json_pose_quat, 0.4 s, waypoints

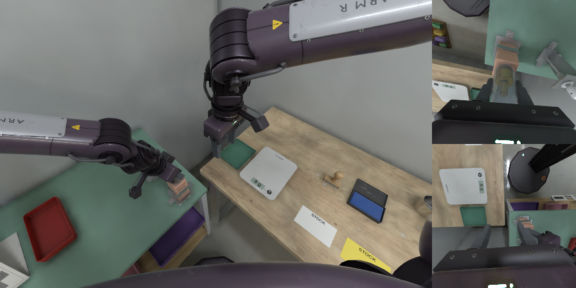R 425 -52 279, 0 0 -100, -72 70 0, 58. L 441 116 127, 31 -24 -92, 62 79 0, 47. Base. Camera 132 -5 647, 63 -5 -77, -8 -100 0
{"right": {"position": [0.425, -0.052, 0.279], "rotation": [0.000, -0.389, 0.921, 0.001], "gripper": 0.058}, "left": {"position": [0.441, 0.116, 0.127], "rotation": [0.189, 0.319, 0.927, -0.065], "gripper": 0.047}, "base": [0.000, 0.000, 0.000]}

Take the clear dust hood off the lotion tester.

{"right": {"position": [0.425, -0.051, 0.280], "rotation": [-0.001, -0.385, 0.923, 0.002]}, "left": {"position": [0.441, 0.116, 0.157], "rotation": [0.189, 0.319, 0.926, -0.064], "gripper": 0.037}}
